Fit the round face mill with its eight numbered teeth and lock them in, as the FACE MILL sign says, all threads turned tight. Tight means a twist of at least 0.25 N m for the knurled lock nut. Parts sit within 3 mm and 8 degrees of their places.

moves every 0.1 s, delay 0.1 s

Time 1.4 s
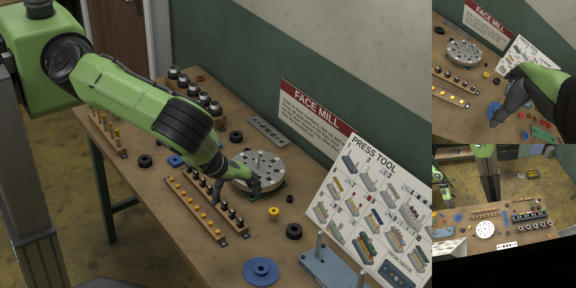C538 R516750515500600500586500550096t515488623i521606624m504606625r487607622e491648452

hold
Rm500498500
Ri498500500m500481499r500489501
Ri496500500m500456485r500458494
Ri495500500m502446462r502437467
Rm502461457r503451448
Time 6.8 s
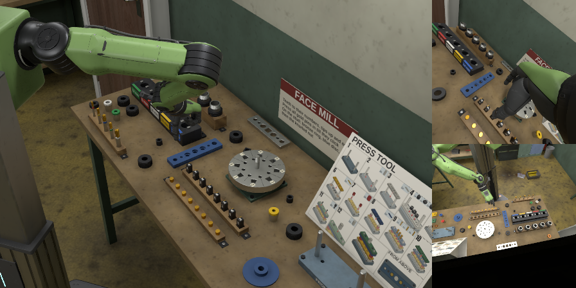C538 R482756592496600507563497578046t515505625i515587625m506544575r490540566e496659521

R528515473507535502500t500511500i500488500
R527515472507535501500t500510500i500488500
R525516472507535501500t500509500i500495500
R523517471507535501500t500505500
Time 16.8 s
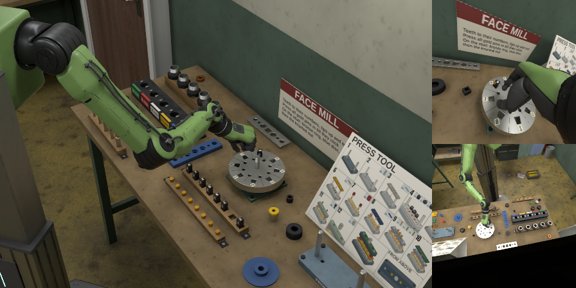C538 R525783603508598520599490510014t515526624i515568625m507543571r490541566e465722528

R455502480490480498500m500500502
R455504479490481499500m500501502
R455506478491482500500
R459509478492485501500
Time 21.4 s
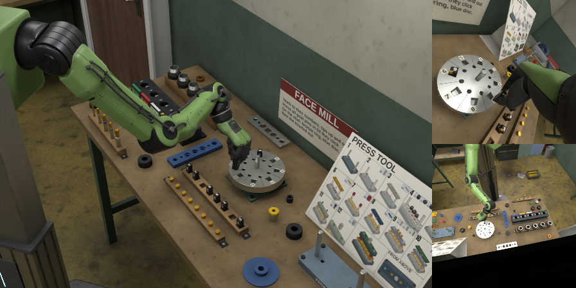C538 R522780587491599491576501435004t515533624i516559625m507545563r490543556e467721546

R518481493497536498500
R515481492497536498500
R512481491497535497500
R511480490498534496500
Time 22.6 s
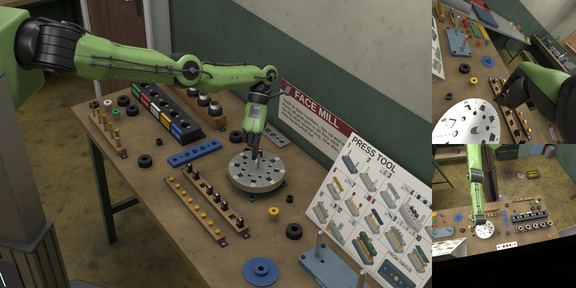C538 R535763579495600496473495404004t515533624i516559625m507545563r490543556e482691575

R500500500
R500504500e500505500
R500512500e500513500
R500521500e500520500
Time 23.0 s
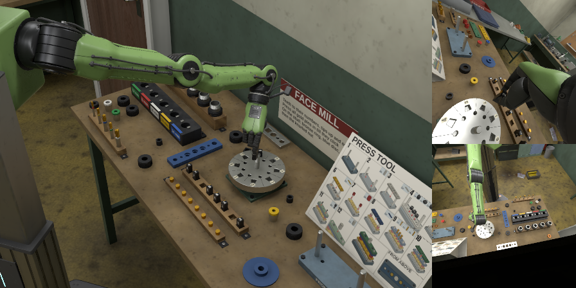C538 R535764579495600496473495404004t515533624i516559625m507545563r490543556e482692575

R500526501e500523501
R500528501e499523501
R500526501e500523501
R500522500e500523500
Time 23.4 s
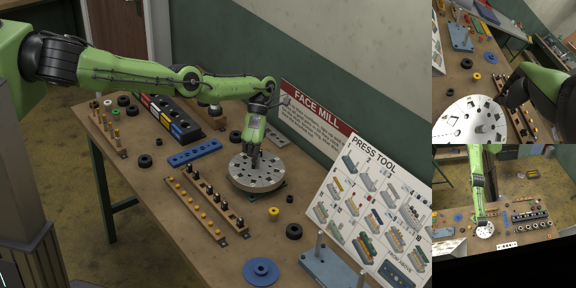C538 R535773579496600496473495404004t515533624i516559625m507545563r490543556e482701575

R501517500e501523499
R501509500e501515499
Re500504500
hold
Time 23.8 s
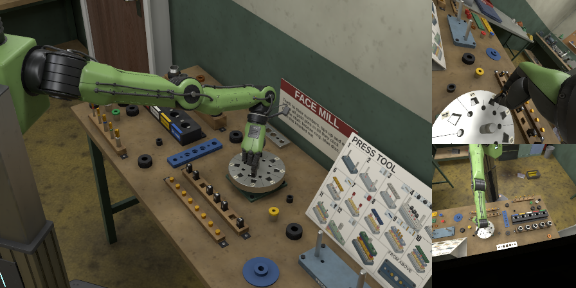C538 R535782580495600496473495404004t515533624i516559625m507545563r490543556e482710574

hold
hold
hold
hold
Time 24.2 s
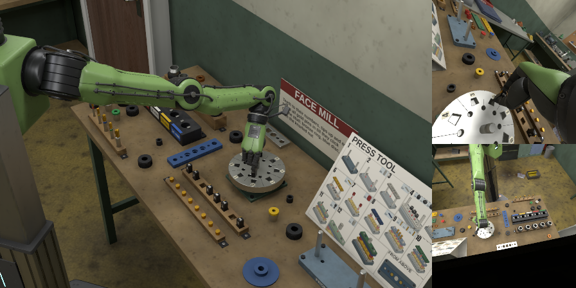C538 R535782579495600496473495404004t515533624i516559625m507545563r490543556e482710574

hold
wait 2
R500501500
R500508500500498499500
R499513500500496498500
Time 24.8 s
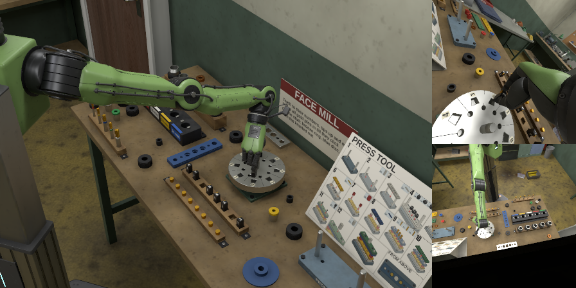C538 R535782580495600496473495404004t515533624i516559625m507545563r490543556e482710574

R499512501501496498500
R499508500
R500505500
R499504500501500499500
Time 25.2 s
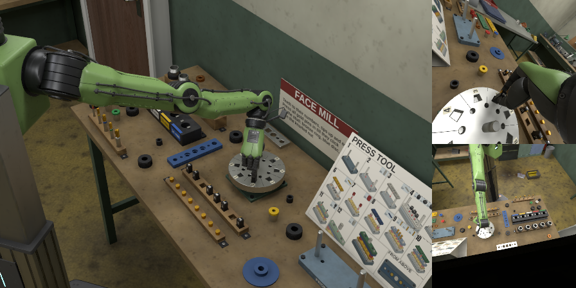C538 R535786580498600496478496403004t515533624i516559625m507545563r490543556e481713574

R499505500
R499506500
hold
R500501500
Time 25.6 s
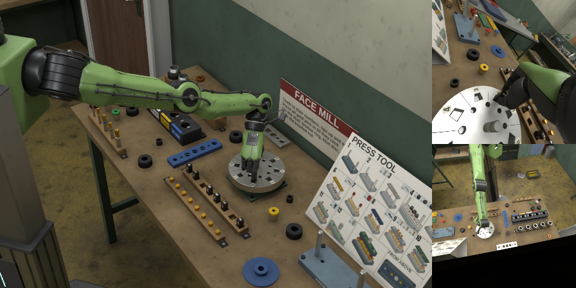C538 R535789579498600497478497403004t515533624i516559625m507545563r490543556e480713575

hold
R500500500500500500500
hold
R500503500501499499500
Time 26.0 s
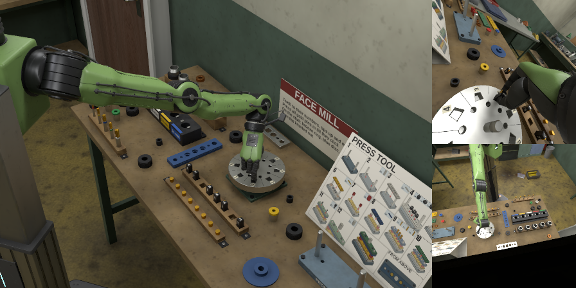C538 R535789579499600497478497403004t515533624i516559625m507545563r490543556e480713575

R500506500
R499506499
R499505499t502510497i502490497
R499503500t501503499i501497499
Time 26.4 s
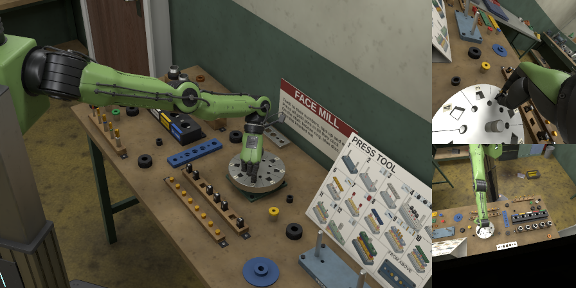C538 R535791579500600498479498402004t515533624i516559625m507545563r490543556e480713575

R500502500500500499500t500499500i500501500
Rt499498500i499502500
R500500500t499497500i499503500
Rt500496500i500504500
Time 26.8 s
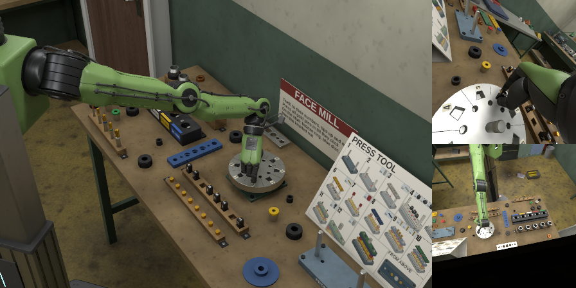C538 R535792579500600498479499402007t515531624i516561626m507545563r490543556e480714575

R500499500t500496500i500506500m500499505r500498504
R500493500500501501500m500499504r500497506
R500486500499501502500m499499507r500498507
R500479501497502502500r500500505
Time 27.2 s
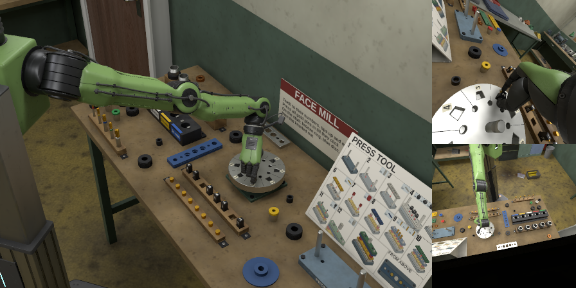C538 R535791579500600498478498402013t515527624i515567626m507544566r490541560e480713575

R500474501496502502500m500501504r500500504
R500471500497502503500m500500502
R500471500497502503500m500500502
R500476500499504503500m500500502
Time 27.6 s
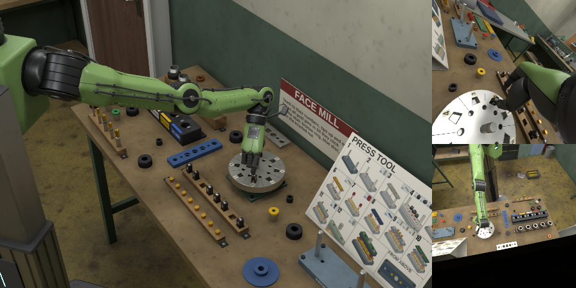C538 R535781580496600494476493403014t515527624i515568626m507544571r490540566e481713573

R499483499500505503500m500500502
R499491500501504502500m500500502
hold
hold
